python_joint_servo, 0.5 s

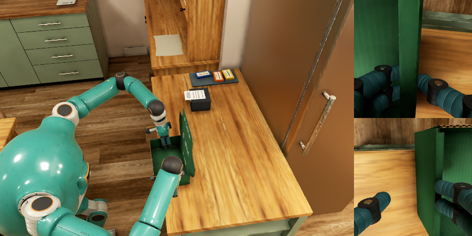R joints 105 61 -57 99 101 -87 -30, 525 -98 929, 0 29 -96, -4 96 29, 49, tips 0 -34 145, 12 32 146, -12 33 146. L joints 103 66 -64 107 88 -86 -24, 531 160 877, 14 -8 -99, -1 100 -8, 4, tips 0 11 143, 12 -10 143, -12 -10 144. Torso joints 374. Base. Camera 490 -683 1898, 8 70 -71, 99 -14 -3
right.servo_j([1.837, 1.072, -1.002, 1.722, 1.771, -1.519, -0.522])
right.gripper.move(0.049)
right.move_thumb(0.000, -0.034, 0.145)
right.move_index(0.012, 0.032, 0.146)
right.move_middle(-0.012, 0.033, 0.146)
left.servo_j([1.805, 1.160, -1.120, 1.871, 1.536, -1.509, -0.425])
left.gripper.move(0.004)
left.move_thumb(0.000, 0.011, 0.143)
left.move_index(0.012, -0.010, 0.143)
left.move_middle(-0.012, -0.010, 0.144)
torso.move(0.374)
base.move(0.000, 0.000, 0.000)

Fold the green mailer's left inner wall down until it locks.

right.servo_j([1.836, 1.062, -1.020, 1.724, 1.749, -1.522, -0.511])
right.move_index(0.012, 0.032, 0.148)
right.move_middle(-0.012, 0.034, 0.147)
left.servo_j([1.711, 1.246, -1.040, 1.885, 1.620, -1.365, -0.527])
left.gripper.move(0.000)
left.move_thumb(0.000, -0.008, 0.135)
left.move_index(0.012, 0.001, 0.139)
left.move_middle(-0.012, 0.004, 0.139)
